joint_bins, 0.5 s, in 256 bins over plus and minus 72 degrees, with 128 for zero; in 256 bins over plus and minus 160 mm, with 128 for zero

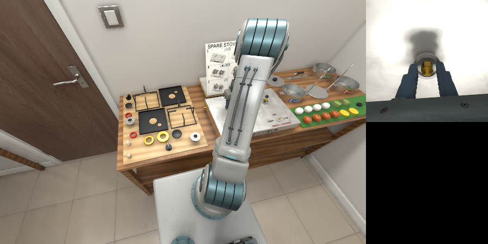R joints 27 36 -8 105 7 40 139, 485 -272 97, 0 0 -100, -5 100 0, 26. Torso joints 547. Base. Head -14 54. Camera -6 132 728, 57 -14 -81, -24 -97 0

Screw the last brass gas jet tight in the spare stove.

148 128 154 128 105 127 40 61 129 128 128 128 128 128
